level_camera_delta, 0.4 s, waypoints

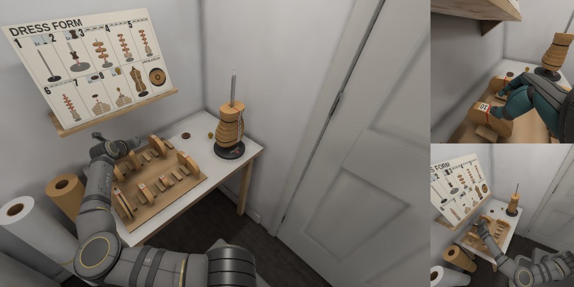R -353 577 617, -44 75 49, 75 1 66, 15, tips 13 20 104, 13 59 105, 5 36 62. Base. Camera 718, 0 67 74, 100 0 0

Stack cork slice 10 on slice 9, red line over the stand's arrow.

R490514504500499499501t500499500i500500499m500500500 B500500500
